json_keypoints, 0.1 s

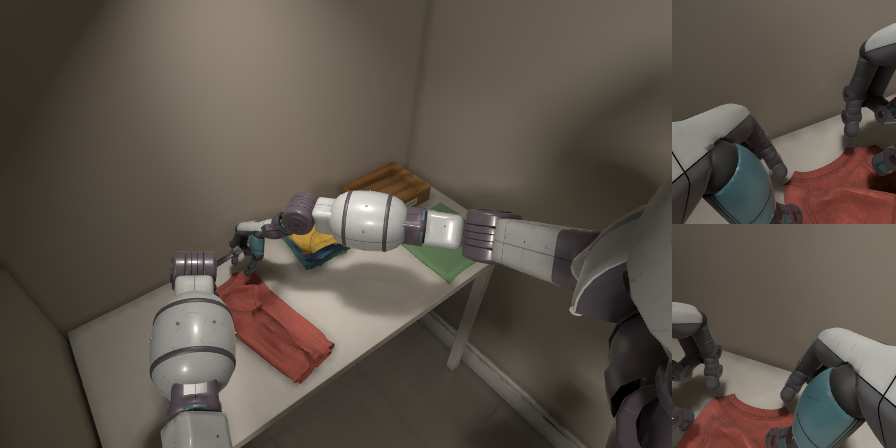R 850 -248 849, 11 49 -86, 98 -19 2, 21, tips 21 30 153, 23 87 155, 9 55 93. L 864 -131 847, -1 -14 -99, -99 16 -2, 20, tips 21 -29 153, 22 -86 155, 9 -54 93. Base. Camera 192 223 1701, 43 -60 -68, -82 -57 -2
{"right": {"points": [836.2, -307.0, 952.4, 829.7, -244.3, 848.3, 869.6, -251.9, 849.2], "thumb": [21.4, 29.8, 153.1], "index": [22.6, 86.8, 155.3], "middle": [8.9, 54.7, 93.0]}, "left": {"points": [864.7, -114.4, 965.9, 844.0, -127.6, 846.7, 884.0, -133.9, 847.3], "thumb": [21.2, -29.4, 153.1], "index": [22.3, -86.2, 155.0], "middle": [8.8, -54.4, 92.8]}, "base": [0.0, 0.0, 0.000]}

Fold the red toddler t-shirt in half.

{"right": {"points": [841.0, -307.4, 934.4, 834.4, -244.8, 830.9, 867.9, -250.8, 830.7], "thumb": [22.4, 34.8, 152.1], "index": [23.6, 78.8, 153.3], "middle": [8.9, 54.7, 91.0]}, "left": {"points": [873.0, -119.4, 947.9, 852.2, -132.2, 829.2, 885.8, -137.8, 828.8], "thumb": [22.2, -35.4, 152.1], "index": [23.3, -79.2, 154.0], "middle": [8.8, -54.4, 91.8]}, "base": [0.0, -0.1, 0.000]}
